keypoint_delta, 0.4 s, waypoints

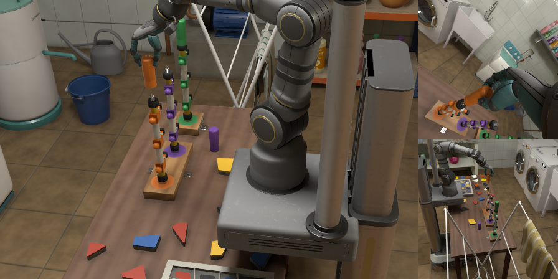R -178 657 1257, 1 100 1, -95 0 32, 21, tips 12 24 104, 20 57 105, 5 57 105. Base. Camera 1069, -3 58 81, 100 4 0

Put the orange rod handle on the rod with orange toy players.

R501510504485501504514500494t504531486i498482494m500483493 B500500500
